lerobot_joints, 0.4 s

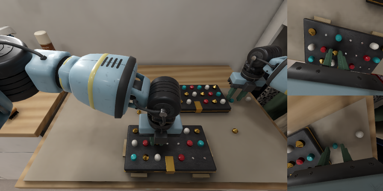R joints 101 48 -76 67 -99 90 -153, 598 -416 39, 0 1 -100, -17 -99 -1, 34. L joints 121 6 -101 105 -86 78 -82, 375 -44 65, -1 0 -100, -1 -100 0, 18. Torso joints 428. Base. Head 0 46. Camera 183 0 479, 70 0 -72, 0 -100 0
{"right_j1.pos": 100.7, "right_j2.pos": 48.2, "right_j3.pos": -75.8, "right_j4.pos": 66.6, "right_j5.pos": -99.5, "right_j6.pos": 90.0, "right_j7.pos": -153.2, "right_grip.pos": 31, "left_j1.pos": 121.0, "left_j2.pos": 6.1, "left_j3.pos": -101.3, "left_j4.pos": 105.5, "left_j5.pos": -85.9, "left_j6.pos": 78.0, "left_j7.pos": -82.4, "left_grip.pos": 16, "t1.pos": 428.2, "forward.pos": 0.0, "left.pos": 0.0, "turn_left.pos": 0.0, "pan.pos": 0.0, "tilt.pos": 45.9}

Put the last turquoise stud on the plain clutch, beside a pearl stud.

{"right_j1.pos": 99.4, "right_j2.pos": 47.8, "right_j3.pos": -76.0, "right_j4.pos": 66.0, "right_j5.pos": -99.8, "right_j6.pos": 88.4, "right_j7.pos": -153.4, "right_grip.pos": 31, "left_j1.pos": 120.2, "left_j2.pos": 5.9, "left_j3.pos": -102.0, "left_j4.pos": 105.2, "left_j5.pos": -86.8, "left_j6.pos": 77.4, "left_j7.pos": -82.4, "left_grip.pos": 0, "t1.pos": 428.3, "forward.pos": -0.1, "left.pos": 0.2, "turn_left.pos": 0.0, "pan.pos": 0.0, "tilt.pos": 45.9}
